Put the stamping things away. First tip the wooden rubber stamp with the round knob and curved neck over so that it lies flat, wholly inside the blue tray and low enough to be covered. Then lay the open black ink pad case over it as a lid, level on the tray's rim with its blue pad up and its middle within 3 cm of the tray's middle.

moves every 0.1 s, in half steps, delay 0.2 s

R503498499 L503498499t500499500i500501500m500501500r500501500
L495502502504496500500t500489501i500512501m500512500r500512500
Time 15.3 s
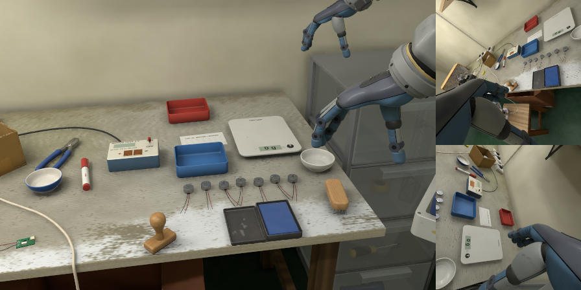C530 R559569483500600500420500560080t513490603i518589604m503590605r489590602e645475451 L545568371500600500580500439081t513510603i518411604m503411605r489410602e616475394

L482510505511492501500i500512501
L471518508519486503500t500493501i500506501m500510500r500510500
L462522510525480503500t500498500m500499500
L456524512528478503500t500491501i500505500m500502500
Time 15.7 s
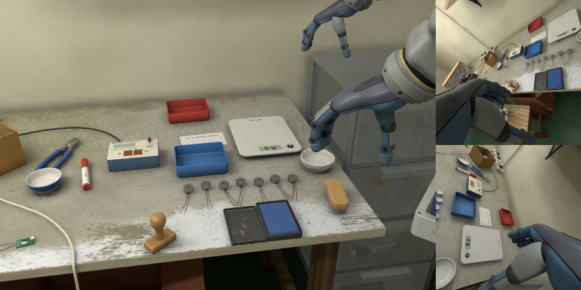C530 R559569483500600500420500560080t513490603i518589604m503590605r489590602e645475451 L542570373500600506582503443067t513501604i518422605m503421605r489421602e614475392

L455526514530478503500t500498500i500503500
L456528516530478503500t500489500i500504500m500505499
L456528516530478503500t500501500i500499500m500501500
L457526514530478503500t500503499
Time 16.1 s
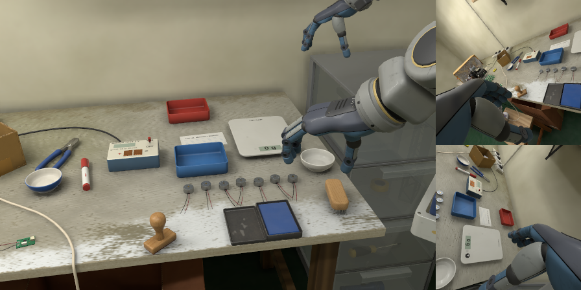C530 R559569483500600500420500560080t513490603i518589604m503590605r489590602e645475451 L531576377495596529591517462058t513495605i518425606m503424605r490423602e599477384

L457526514528478503500
L457528514528478503500
L455528514530478503500t500501500
L457528514530478503500
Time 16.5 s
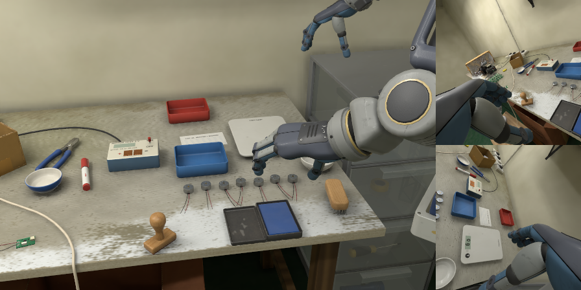C530 R559569483500600500420500560080t513490603i518589604m503590605r489590602e645475451 L521582381487587547595524482061t513498604i518424606m503424605r490423602e585481378

L457528514528478503500
L456528516528478503500
L456526516530478503500
L457526514530478503500
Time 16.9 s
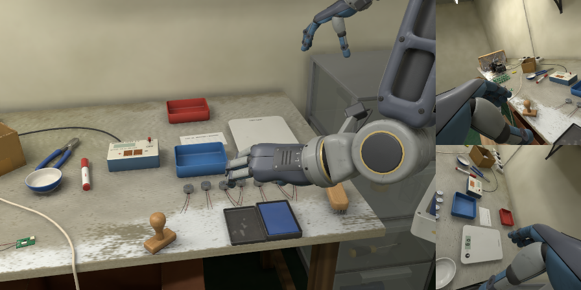C530 R559569483500600500420500560080t513490603i518589604m503590605r489590602e645475451 L510588385476575562596527504062t513498604i518424606m503424605r490423602e572488373

L457528514530476503500
L458528517530476503500e448546479
L458528517528478503500
L458528517528478503500
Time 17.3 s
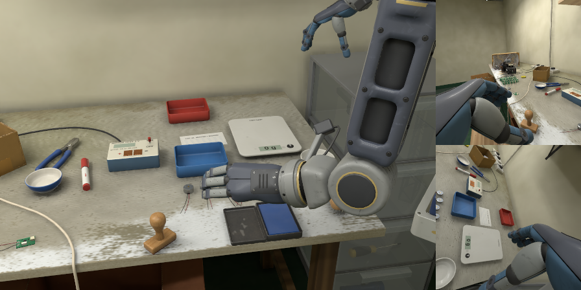C530 R559569483500600500420500560080t513490603i518589604m503590605r489590602e645475451 L500594389463559572593526526062t513498604i518424606m503424605r490423602e560498368

L458528517530478503500
L458530517530478503500
L457530519528478503500
L459530520528478503500
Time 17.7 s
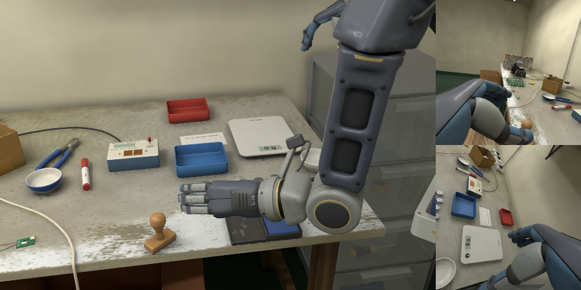C530 R559569483500600500420500560080t513490603i518589604m503590605r489590602e646476450 L490601393450542576587519546062t513498604i518424606m503424605r490423602e549509366

L460532518530478503500e459560493
L462532517528478503500e463562493
L467532517526480502500
L476530517523482503500
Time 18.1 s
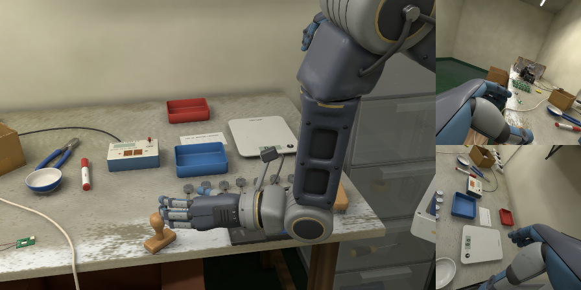C530 R559569483500600500420500560080t513490603i518589604m503590605r489590602e646475450 L480607397437525574577509563061t513498604i518424606m503424605r490423602e540522365

L485526513517486502500
L492516507511490501500
hold
L500500500
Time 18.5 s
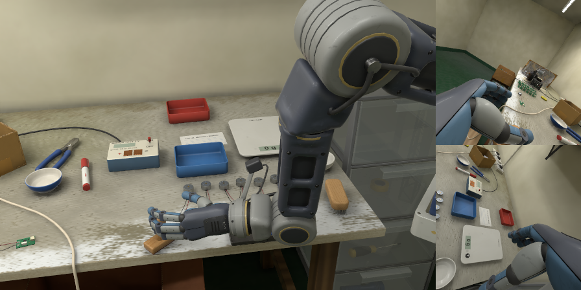C530 R559569483500600500420500560080t513490603i518589604m503590605r489590602e646476450 L475613400429514569570500572061t513498604i518424606m503424605r490423602e535532366

hold
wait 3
L504496500
hold
L503496499
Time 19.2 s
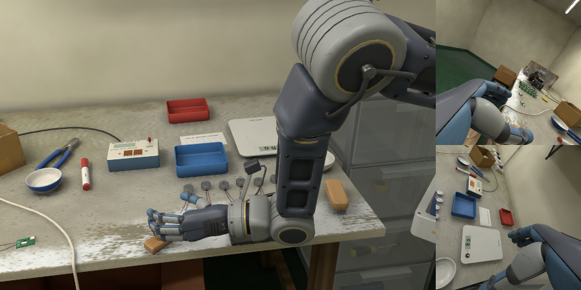C530 R559569483500600500420500560080t513490603i518589604m503590605r489590602e646476450 L475613400429514569570500572061t513498604i518424606m503424605r490423602e535532366

hold
hold
L495520506
L484540514t500495500i500503499m500505500r500505500
L478552522
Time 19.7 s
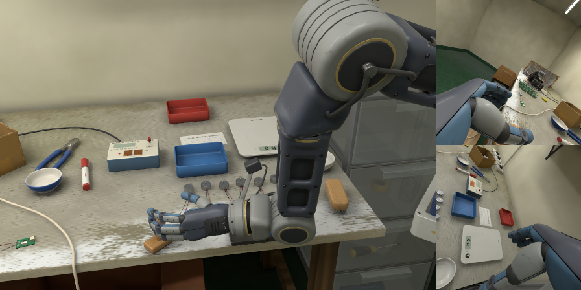C530 R559569483500600500420500560080t513490603i518589604m503590605r489590602e646475450 L475613400429514569569500572062t513498604i518424606m503424605r490423602e534533366

L477550524t500495500i500503500m500505500
L477538524t500499500m500501500r500505500e484546510
L479524521t500495500i500504500m500501500e491534500
L488510510500500500500t500497500i500504500m500503500e496518498
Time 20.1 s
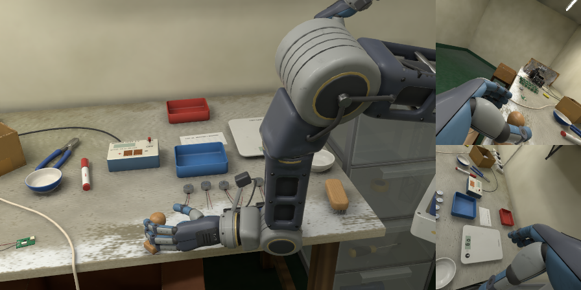C530 R559569483500600500420500560080t513490603i518589604m503590605r489590602e646475450 L470624405429514569570500572053t513493604i518427605m503429605r490427602e529545370

Lt500494500i500502500m500502500r500501500e499504502
Lt500499500m500501500
Lt500494500i500504500m500501500r500505500
Lt500496500m500505500
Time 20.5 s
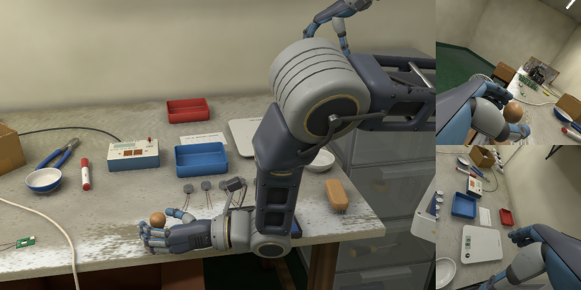C530 R559569483500600500420500560080t513490603i518589604m503590605r489590602e646476450 L468627407429514569570500572046t513489604i518430605m504430605r490431602e529547370

Lt500489500i500512500m500512500r500512500
Lt500489500i500512500m500512500r500512500
Lt500490500i500512500m500512500r500508500
Lt500495499i500503499m500501499
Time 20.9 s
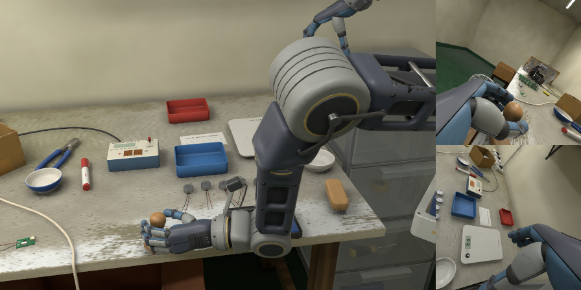C530 R559569483500600500420500560080t513490603i518589604m503590605r489590602e646476450 L468627407429514569570500572031t513482605i518438606m504438606r490439602e529547370

Lt501489497i500505498m500501499
Lt501483494i500507497m500502498
Lt501485495
Lt501484495i499511497m500507498r500503500
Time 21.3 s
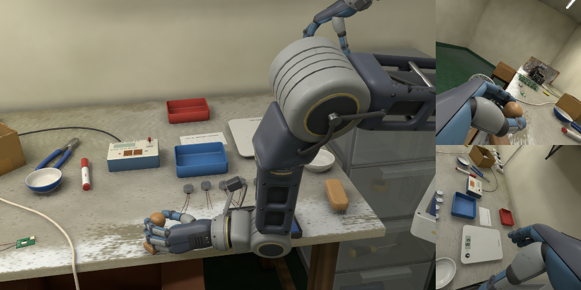C530 R559569483500600500420500560080t513490603i518589604m503590605r489590602e646476450 L468627407429514569570500572024t513478604i518442605m503441605r490445602e529547370

Lt501485496r500504499
hold
Lr500504499
L502496501500502500500
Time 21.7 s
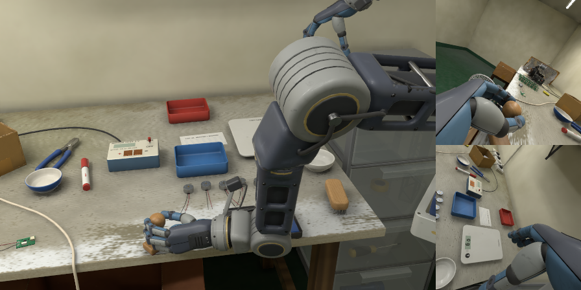C530 R559569483500600500420500560080t513490603i518589604m503590605r489590602e646476450 L468627407429514569570500572023t513477604i517442605m503442605r489446602e529547370

L503480504502506496500
L505464509502510492500
L504460520502520487500
L504462529502528483500
